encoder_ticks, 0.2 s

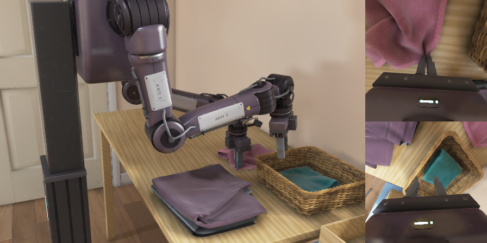R joints 7 -3 4 100 -18 -98 -118, 514 -220 162, 17 0 -98, 73 67 13, 39. L joints 18 -7 -29 63 2 -78 24, 507 9 17, 9 0 -100, -7 -100 -1, 5. Torso joints 853. Base. Camera -202 -1073 623, 38 86 -33, 91 -40 1
2132,2018,2099,3191,1838,934,704,39,2247,1967,1720,2768,2067,1164,2318,5,853,0,0,2048

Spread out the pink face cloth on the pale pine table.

2131,2018,2099,3193,1838,934,704,39,2222,1984,1708,2822,2073,1149,2321,0,853,0,0,2048
